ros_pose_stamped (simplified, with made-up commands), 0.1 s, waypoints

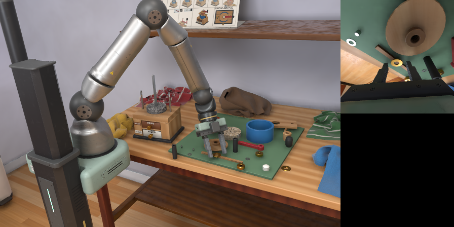R 292 -368 31, -27 -36 -89, 80 -60 0, 48. Base. Camera -669 -827 649, 76 52 -39, 53 -84 -8
pose: {position: {x: 0.2925, y: -0.3678, z: 0.0306}, orientation: {x: 0.869, y: 0.437, z: -0.206, w: 0.105}}
gripper: {position: 0.0477}
base: {forward: 0.0000, left: 0.0000, turn_left: 0.000}

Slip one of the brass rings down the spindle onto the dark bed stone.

pose: {position: {x: 0.2926, y: -0.3677, z: 0.0307}, orientation: {x: 0.871, y: 0.434, z: -0.209, w: 0.102}}
gripper: {position: 0.0257}
base: {forward: -0.0003, left: 0.0000, turn_left: 0.000}
